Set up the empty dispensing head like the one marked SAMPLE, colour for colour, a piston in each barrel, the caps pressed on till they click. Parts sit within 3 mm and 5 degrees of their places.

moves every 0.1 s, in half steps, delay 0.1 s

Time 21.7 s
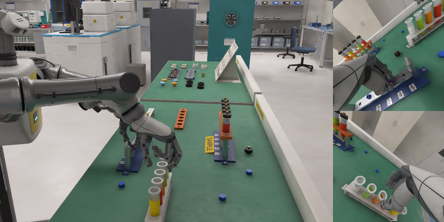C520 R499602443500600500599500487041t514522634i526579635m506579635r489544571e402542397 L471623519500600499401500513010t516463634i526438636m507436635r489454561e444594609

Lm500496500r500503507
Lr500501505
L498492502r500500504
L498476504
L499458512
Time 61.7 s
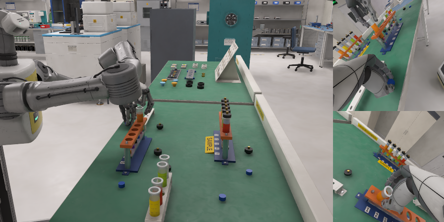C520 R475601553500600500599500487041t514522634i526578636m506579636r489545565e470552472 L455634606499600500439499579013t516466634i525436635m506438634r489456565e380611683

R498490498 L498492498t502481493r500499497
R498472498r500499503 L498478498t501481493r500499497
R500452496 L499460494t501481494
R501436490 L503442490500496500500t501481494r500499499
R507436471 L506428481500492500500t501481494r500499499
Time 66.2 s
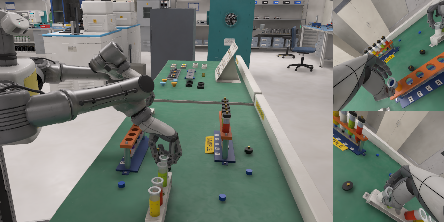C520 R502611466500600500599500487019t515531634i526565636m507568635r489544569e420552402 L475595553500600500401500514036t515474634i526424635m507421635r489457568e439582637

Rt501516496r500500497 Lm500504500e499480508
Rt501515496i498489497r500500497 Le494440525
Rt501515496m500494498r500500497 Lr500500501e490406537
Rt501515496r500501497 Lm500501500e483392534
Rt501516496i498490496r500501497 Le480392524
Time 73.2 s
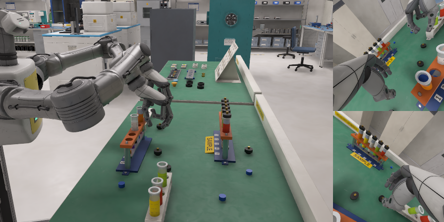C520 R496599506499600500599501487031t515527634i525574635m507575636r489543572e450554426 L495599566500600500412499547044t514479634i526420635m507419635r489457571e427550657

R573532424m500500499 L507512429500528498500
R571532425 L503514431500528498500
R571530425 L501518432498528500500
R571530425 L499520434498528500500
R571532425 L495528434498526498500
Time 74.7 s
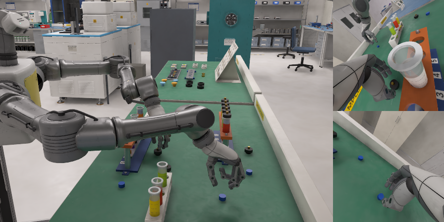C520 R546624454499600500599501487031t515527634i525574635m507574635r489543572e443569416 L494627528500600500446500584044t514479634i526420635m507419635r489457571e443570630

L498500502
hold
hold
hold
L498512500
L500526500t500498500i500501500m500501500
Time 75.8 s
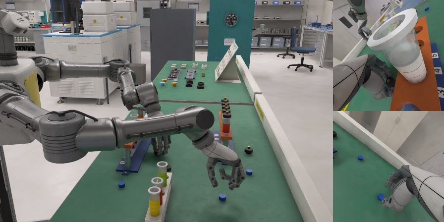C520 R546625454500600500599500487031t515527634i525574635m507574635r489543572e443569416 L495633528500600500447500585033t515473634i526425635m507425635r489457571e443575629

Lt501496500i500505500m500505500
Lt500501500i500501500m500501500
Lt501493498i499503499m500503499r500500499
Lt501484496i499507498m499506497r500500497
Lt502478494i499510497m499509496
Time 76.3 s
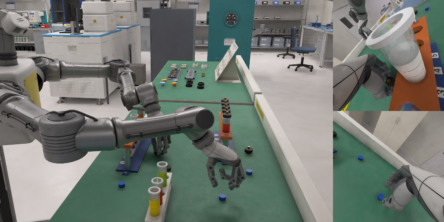C520 R546625454500600500599500487031t515527634i525574635m507574635r489543572e443569416 L495633528500600500447500585027t515472634i526429635m507429635r489457571e443575629

L498496502t502479494r500500497
R498508502 L496480502t502479494i498511497m500510497r500500497
R498518502 L496458502t502480494r500500497
R498516500 L494432505500496500500t502480494r500499497
R498508500 L493416507500494500500t502479494r500499497
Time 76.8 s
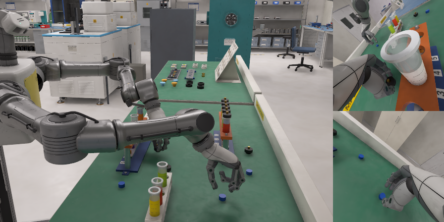C520 R546627454500600500599500487031t515527634i525574635m507574635r489543572e443570417 L495628528501600500446500584025t515470634i526429635m507430635r489457566e443573629

L489406511500488500500t502479494r500499497
L484408518500484500500t502479494r500499497
L480414524500478500500t501479494
L479422528500474502500t501480494r500499498
L475432531500470502500t501480494r500498499
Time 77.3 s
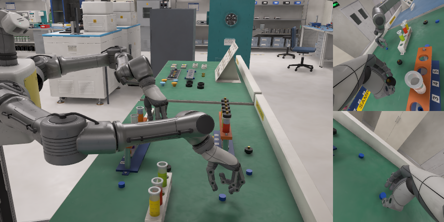C520 R546628454500600500599500487031t515527634i525574635m507574635r489543572e443570417 L491605532501600500434501576025t515470634i526429635m507430635r489455561e441560634

R498498500 L473440531502470500500t501480494
L471448533502468500500t501480494
L471456535500466502500t501480494
L472462537500466502500t501479494
L472466537502464500500t501479494
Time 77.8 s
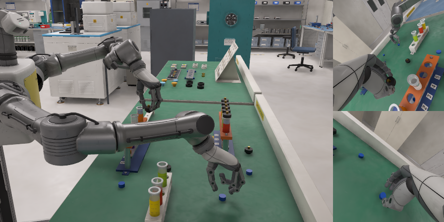C520 R546628454500600500599500487031t515527634i525574635m507574635r489543572e443571417 L486592540500600500417500556025t515470634i526429635m507430635r489453560e437549640

L470472537502464500500t501480494
L470476537500464500500t501480494
L469484535500464502500t501480494
L473492535502466502500t501480494
L480510526502476500500t501480494
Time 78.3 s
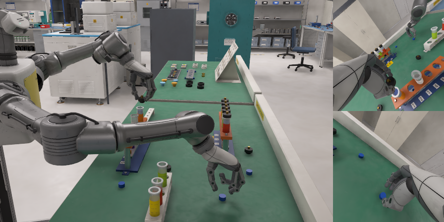C520 R546628454500600500599500487031t515527634i525574635m507574635r489543572e443571417 L478585550500600499403500523025t515470634i526429635m507430635r489453560e433542644

L487526515502486500500t501480494
L493528507t501480494
L496514504t501480494
L496504502t501480494
Lt501480494
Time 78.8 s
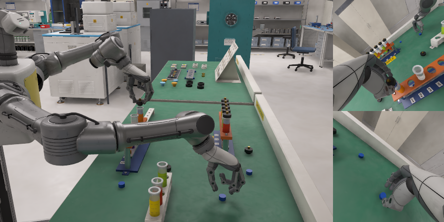C520 R546628454500600500599500487031t515527634i525574635m507574635r489543572e443571417 L476590553500600500401500514025t515470634i526429635m507430635r489453560e433543645

Lt501480494
L498500502500498500500t501480494
Lt501480494
Lt501480494
R498498502 L496498500t502479494
R498510502 L496504502t502479494
R498526500i500499500m500499500 L496512502498500500500t502479494
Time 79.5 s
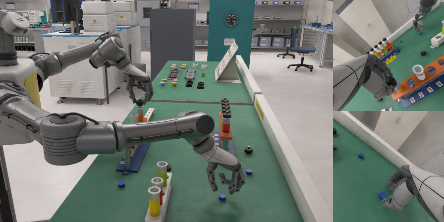C520 R546628454500600500599500487031t515527634i525574635m507574635r489543572e443571417 L476590553500600501401500513025t515470634i526429635m507430635r489453560e433544645

R496530500t501503500i500496500m500496500 L498518502t502479494
R496522502i500496500 L498518502t502479494
Rt500503500i500495500m500496500 L498518502t502479494
Rt500503500i500495500m500496500 L496520502t502479494
R498498500i500495500m500496500 L496516502t502479494
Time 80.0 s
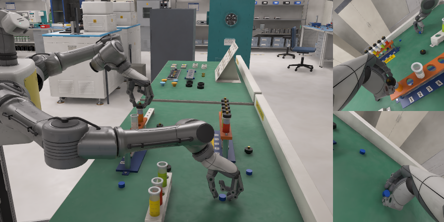C520 R546634454500600500599500487024t515530634i525570635m507570635r489543572e444573417 L476594553500600500401500513024t515470634i526429635m507430635r489453560e433547645

Rt500503500i500495500m500496500 Lt501483495i499509498m500508497
Ri500495500m500496500 L500508502t500494498i500503499m500503499
Rt500500501i500495500m500496500 L498504502t500501500i500499500m500499500
Rt500501500i500499500m500499500 L498502502
Rt501510497i499496498m500497498r500500498 Li500499500m500499500
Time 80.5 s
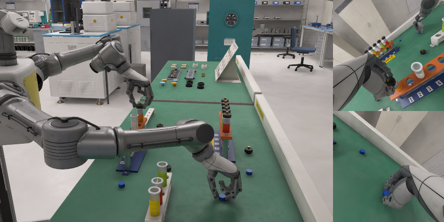C520 R546634454500600500599500487016t515532634i526563636m507565635r489543572e444573417 L476595553500600500401500513026t515471634i526429635m507429635r489453560e434547645

Rt502518494i498492496m499493496r500500497 Lt500501500i500499500m500499500
Rt502521493i498490496m499491496r500500497 Lt500502500i500497500m500497500
Rt502520493r500500497 Lt499506500i499493500m500493500r500501503
Rt502519494r500500497 Lt499507500i500493500m500492500r500501505
Rt502519494r500500497 Lt499505500r500501506
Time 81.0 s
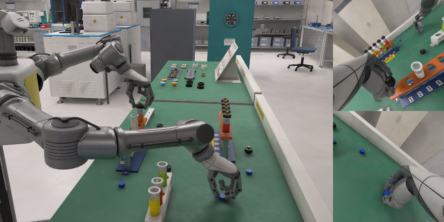C520 R546635454500600500599500487013t516534633i526562635m506564634r489543568e444573417 L476595553500600500401500513034t514474634i526424635m507425635r489454561e434547646

Rt502519494r500500497 Lr500501506
R494488505t502519494r500501497 L496492502r500502505
R491472509t502519494r500501497 L498480502r500502504
R478458522t502519494r500501497 L499470506
R458450542t502519493r500501498 L503466514
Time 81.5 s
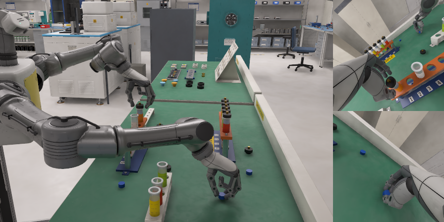C520 R545632454500600500599500487013t516535634i526563635m506564635r489544563e443572417 L476594553500600500401500513044t514479634i526419635m507419635r489456570e433546646

R442450560t502519493 L509476525
R433454569t502519493r500502499 L514494537
R431458571t502519494 L518516544
R429458573t502519494 L521532552
R429458573t502519494 L524544556
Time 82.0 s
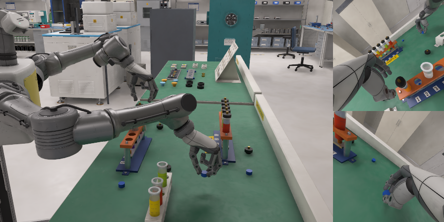C520 R531621469501600500599499487012t516535633i526563635m506564635r489547560e440565414 L479591560500600500401500513044t514479634i526419635m507419635r489457571e430546651

R429458573t502519493 L524548556
R429458573t502519493 L522550556
R429458573t502519493 L521552554
R429458573t502519494 L521552554
R429458573t502519494 L523552554
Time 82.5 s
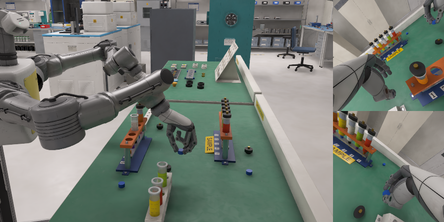C520 R515612486501600500599499486012t516535633i526563635m506564635r489547560e442560416 L485602573500600500401500513044t514479634i526419635m507419635r489457571e425556661

R429458573t502519494 L524552556
R429458573t502519493 L521552554
R427458574t502519493 L521552552
R427458574t502519493 L521550548
R429458573t502519494 L516546539
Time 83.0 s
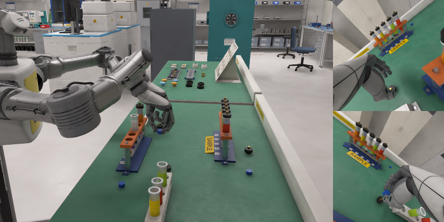C520 R496600506501600500599499486012t516535633i526563635m506564635r489547560e449556424 L492618588500600500401500513044t514479634i526419635m507419635r489457571e419566668

R429458573t502519494 L509538525
R429460571t502519494 L503528514
R433464569t502519493 L500516504
R443476556t502519493
R460494540t502519493
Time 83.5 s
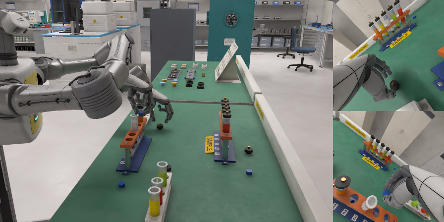C520 R478590524501600500599499486012t516535633i526563635m506564635r489547560e460550442 L495627594500600500401500513044t514479634i526419635m507419635r489457571e417572670

R476506522t502519494 L498498498
R489508509t502519494
R496506500t502519494
Rt502519493
Rt502519493
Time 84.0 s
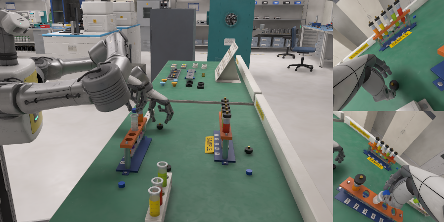C520 R473591530500600500599500487012t516535634i526563635m506564635r489547560e463549449 L495627594500600500401500513044t514479634i526419635m507419635r489457571e417572670

Rt502519493
R498498500t502519494
R496502500t502519494 L498508500
R496508500t502519494 L498524502500502500500
R496512502t502519493 L498532502t501497500i500504500m500503500
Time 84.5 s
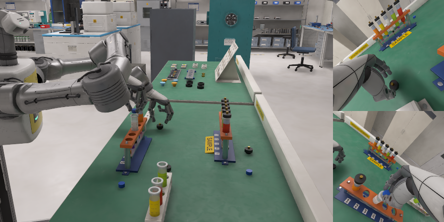C520 R473591530500600500599500487012t516535633i526563635m506564635r489547560e463549449 L495627594500600500401500513044t514479634i526419635m507419635r489457571e417572670

R496512502t502519493 L498526502t501495500i500505500m500505500
R496510500t501510497i499495498m500495498 L498514500i500505500
R498506498t500500501i500499500m500499500 L498504500t501496500i500505500m500504500
R498502498t500499500i500501500m500501500 Lt501496500i500505500m500504500
Li500505500m500504500
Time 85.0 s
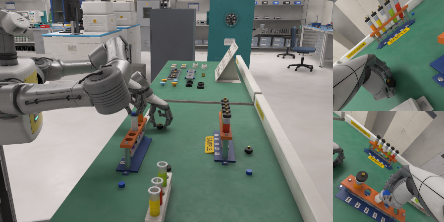C520 R472594530500600500599500487014t516533634i526563635m506564635r489547560e463551450 L495634595500600500401500514034t514474634i526426635m507424635r489457571e417576670

Rt500500499i500502500m500501500 Lt501496500i500505500m500504500
Ri500502500m500501500 Lt500501500i500501500m500504500
Rt499496500i500506500m500506500 Lm500505500
R498500500t499493500i500512500m500510500r500498505 Lt500496499i499503499m500501499
Rt499495500i500513500 Lt501487497i499507498m500503498r500499498
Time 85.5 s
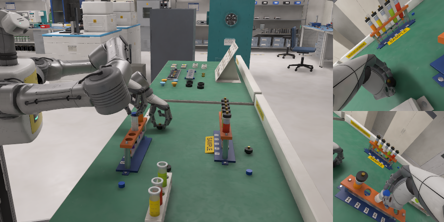C520 R472594530500600500599500487019t515531634i526566635m506568635r489547560e463551449 L495634595500600500401500514028t515474634i526429636m507430635r489457571e416576670

Ri500506500m501505500r500499506 Lt501486497i499507498m500504498r500500497
Ri500500501m501500500r500499506 Lt501485497i499508498m500505498r500500497
R500490498i500497500r500499505 L498486498t501485496m500506498r500500497
R500474496i500498500 L498466498t501485496r500500497
R504464483t499496501i500504500m500504501r500499502 L495440494t501485496r500500497
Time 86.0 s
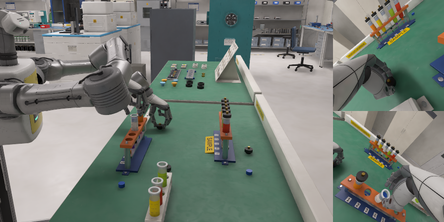C520 R472594530500600500599500487033t515526634i526575636m507575635r489544570e463551449 L495633595500600500401500514025t515471634i526430635m507430635r489456567e416576670

R510466463m500505500 L493416487t501485497r500499497
R518480440 L489402475t501486497r500499497
R526498421 L486398461t501484496i498509498r500499497
R531510410 L481402448t501482495i498510497m499507497
R533516408 L478408436t502480494i498511497m499508497r500499498
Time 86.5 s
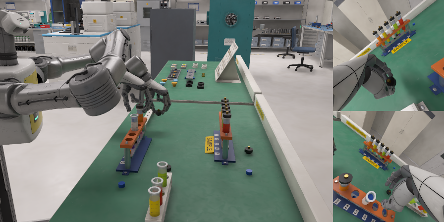C520 R476588521500600500599500487041t514523634i526579636m507580635r489543572e456549437 L494615591500600500401500514025t515471634i526430636m507430635r489455563e418564669

R531516408 L475416426t502479494i498512497m500509497
R531516410 L470426421t502479494r500498499
R531516410 L467434415t502479494
R531516410 L467442411t502479494i498512496
R531516410 L464450405t502479494
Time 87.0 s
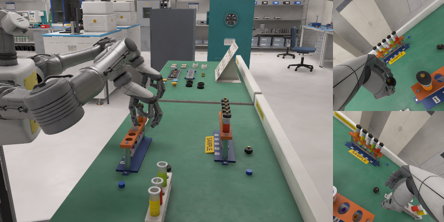C520 R485593495500600500599500487041t514522634i526579636m507580635r489543572e438551414 L487591571500600500401500514024t515470634i526430636m507430635r489453560e427551657

R531514412 L462456403t502479494
R531514412 L462462403t502479493
R531516412 L462468401t502479493
R529518413 L464486405t502479494
R530518417 L468512417t502479494
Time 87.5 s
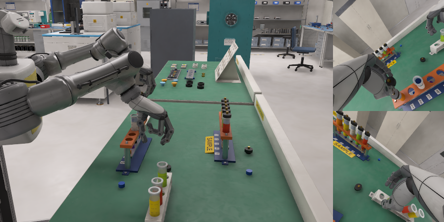C520 R493597474499600500599501487041t514522634i526579636m507580635r489543572e420549402 L478581547500600500401500514024t515470634i526430636m507430635r489453560e436542637

R525520431 L476536440t502479494
R517524452 L485550467t502479494
R507522473 L493544487t502479494
R501514492 L496526498t502479494
R498504500 L496508500t502479494
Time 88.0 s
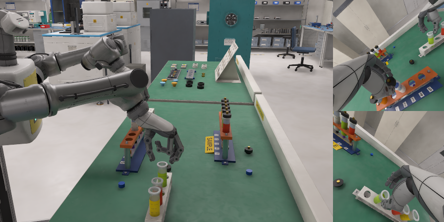C520 R500604455499600500599501487041t514522634i526579636m507580635r489543572e411548399 L473589531500600500401500514024t515470634i526430636m507430635r489453560e442545624

R496500502 Lt502479494
Lt502479494
Lt502479494
Lt502479494
R498506502 L498502502t502479494
R498522500 L498510502500498500500t502479494
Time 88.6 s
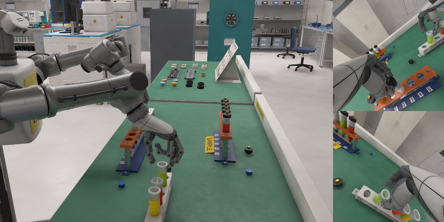C520 R500605455500600500599500487041t514522634i526579636m507580635r489543572e411548399 L472590530500600500401500514024t515470634i526430636m507430635r489453560e442546624

R496530500t501506500i500496500m500497500 L498516502t502479494
R496526500t501507500i500495500m500496500 L498518502t502479494
R498514502t501507500i500494500m500496500 L496518502t502479494
Rt501505500i500495500m500496500 L496520502t502479494
Rt501505500i500494500m500496500 L496518502t502479494
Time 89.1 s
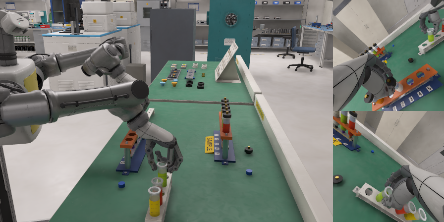C520 R500611455500600500599500487032t515528635i526575636m507577635r489543572e411549398 L473594530500600500401500513024t515470634i526430636m507430635r489453560e443549624

Rt501504500i500494500m500496500 Lt502479494
Rt501505500i500494500m500496500 L498512502t501489498i499506499m500504499
Rt500500499i500499499m500495500 L498506502t500501500i500500501m500500501
Rt501505499i499497499m500499500 L498502502i500499500m500499500
Rt501514496i499493498m499496498r500501498
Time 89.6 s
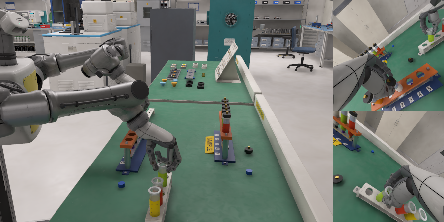C520 R500611455500600500599500487021t515532635i526568636m507571635r489543572e412549398 L472595530500600500401500513025t515472634i526430636m507430635r489453560e443549624

R496498500t502521493i498490497m499493496r500500497 Lt500500499i500499500m500499500
R496498500t502517495i499492498m500494498r500500497 Li500499500m500499500
Rt501515495r500500497 Lt499504500i500495500m500494500
Rt501515496m500494498r500500497 Lt499508500i500491499m500490500r500502505
Rt501515496r500500497 Lm500492500
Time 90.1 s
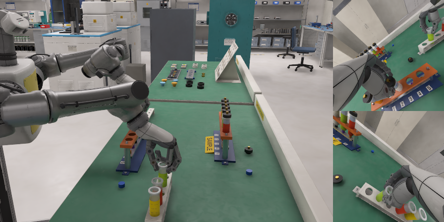C520 R500611455500600500599500487019t516534634i526568636m507571635r489543568e411549398 L473595530500600500401500513031t515474633i526427636m507427635r489453560e443549624

Rt501515495i498491497r500500497 Lt500503500r500501506
Rt501515495r500501497 Lr500501506
R498486502t501515496r500501497 L496490502
R498466502t501515496r500501497 L496478502r500501503
R498438502t501515496r500501498 L497462506r500501502
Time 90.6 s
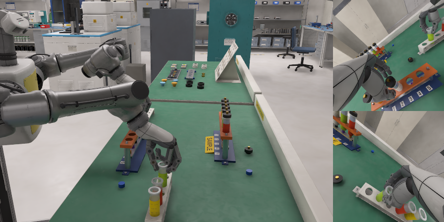C520 R500611455500600500599500487019t516534634i526568635m506571635r489544563e411549398 L472595531500600500401500513045t514480634i526419635m507419635r489456570e443549624

R496410502t501515495r500501499 L497448514
R490398517t501515495r500502499 L499444528500498500500
R482402538t501515495 L499450546
R470420565t502517494i498491497m500493497 L500464564500498500500
R460444586t502520494i498490497m500492497 L502482578500496500500
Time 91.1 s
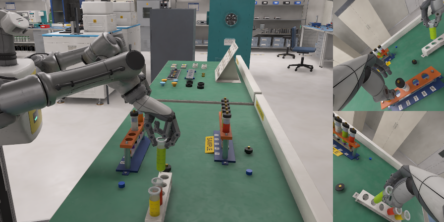C520 R498590458500600500599500487019t516534634i526568635m506571635r489547560e412546399 L473583536500600500401500512044t514480634i526419635m507419635r489457571e440543629

R454466599t502521493i498489497m500491497 L500498584
R452482603t502521493 L500510582500496500500
R450492605t502521493 L500516582
R450498607t502521493 L500522580502496500500
R450498607t502521493 L500526580502496500500
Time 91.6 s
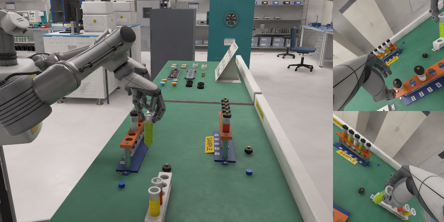C520 R487581482500600500599500486018t516535634i526568636m507571635r489547560e427547407 L473583557500600499400500510044t514480634i526419635m507419635r489457571e432546647

R448498608t502521493i498488496 L500528578500496502500
R448500606t502521493 L500528578500496502500
R452502603t502521493 L499526574500496500500
R458508587t502521492 L500522564
R468516563t502521492 L499518550500498500500
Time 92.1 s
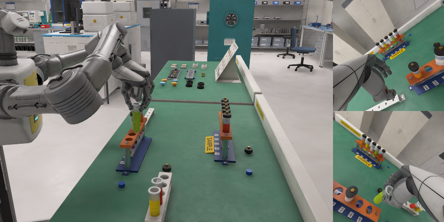C520 R475582510500600500599500486018t516535634i526568636m507571635r489547560e450548428 L474591577500600500400500506044t514480634i526419635m507419635r489457571e421552664

R479518536500500500500t502521492 L497510532
R491512513t502521493 L498504516
R496506500t502521493 L499500506
R498502498t502521493
Rt502521493
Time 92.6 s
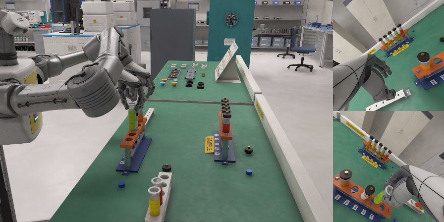C520 R471585519501600500599499486018t516535634i526568636m507571635r489547560e457549438 L474594585500600500400500505044t514480634i526419635m507419635r489457571e416555670

Rt502521493
Rt502521493
R496498500t502521493
R492500503t502521493
R492508503t502521493
R494518503t502521493
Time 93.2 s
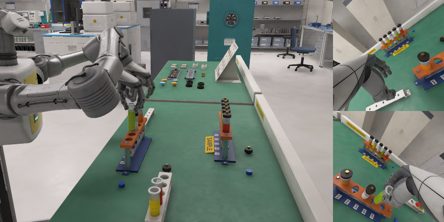C520 R470586519500600500599500486018t516535634i526568636m507571635r489547560e457549438 L474594585500600500400500505044t514480634i526419635m507419635r489457571e416555670

R496528500t502521493
R498532500t502521493
R498532500t502521493
R498532500t502521493
R498532498t502521492
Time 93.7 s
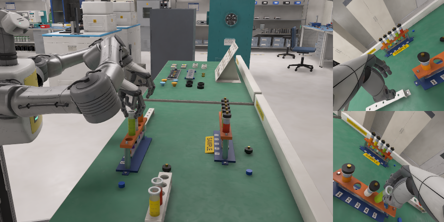C520 R470594519500600500599500486018t516535634i526568636m507571635r489547560e458553438 L474594585500600500400500505044t514480634i526419635m507419635r489457571e416555670

R496534498t502521492
R496526500t501511497i499494498m500495498
R498514500t500500501i500499500m500499500
R498504500t500499500i500501500m500501500
hold
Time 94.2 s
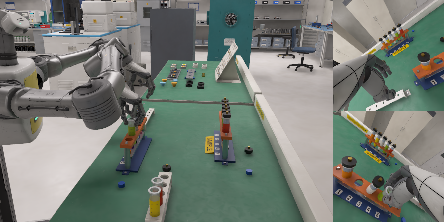C520 R470601519500600500599500486021t516533635i527568636m507571635r489547560e459557438 L474594585500600500400500505044t514480634i526419635m507419635r489457571e416555670

Rt500500499i500501500m500501500
Ri500501500m500501500
Rt499496500i500505500m500505500r500500501
Rt498491500i499509500m500509500r500498505
Rt498490500i499509500m500509500r500499505
Rm500504500r500499506
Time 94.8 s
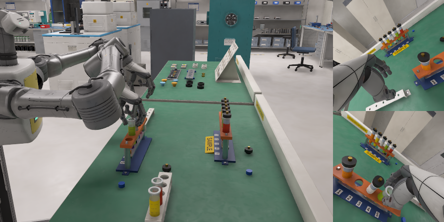C520 R470601519500600500599500486032t515528634i527574636m507578635r489546562e459557438 L474594585500600500400500505044t514480634i526419635m507419635r489457571e416555670

Rr500499505
R498496500m500498500r500498505 L500500500
R498480500m500498500 L509502493
R498460498t500502500i500497499m500499500r500499502 L524508483
R495450490t501505500i500495499m500496500r500500501 L543514470
